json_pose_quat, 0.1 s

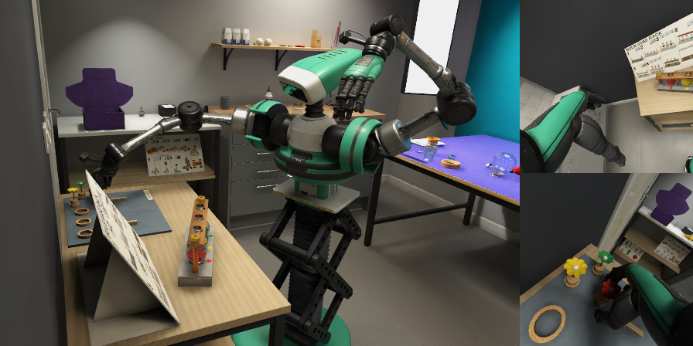R 545 -608 39, 19 -6 -98, -27 -96 1, 47, tips 15 16 124, 24 78 125, 6 78 125, -10 40 66, -21 39 59. L 370 304 485, 0 0 -100, -100 0 0, 96, tips 15 12 123, 21 -106 124, 4 -106 125, -13 -107 122, -28 -104 102. Base. Camera 1289 770 656, -74 -59 -32, -64 77 5
{"right": {"position": [0.545, -0.608, 0.039], "rotation": [0.017, 0.986, -0.135, 0.100], "gripper": 0.047, "thumb": [0.015, 0.016, 0.124], "index": [0.024, 0.078, 0.125], "middle": [0.006, 0.078, 0.125], "ring": [-0.010, 0.040, 0.066], "little": [-0.021, 0.039, 0.059]}, "left": {"position": [0.370, 0.304, 0.485], "rotation": [0.000, 0.707, -0.707, 0.001], "gripper": 0.096, "thumb": [0.015, 0.012, 0.123], "index": [0.021, -0.106, 0.124], "middle": [0.004, -0.106, 0.125], "ring": [-0.013, -0.107, 0.122], "little": [-0.028, -0.104, 0.102]}, "base": [0.000, 0.000, 0.000]}

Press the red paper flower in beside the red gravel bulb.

{"right": {"position": [0.545, -0.608, 0.035], "thumb": [0.015, 0.015, 0.124], "ring": [-0.010, 0.040, 0.065], "little": [-0.021, 0.040, 0.058]}}
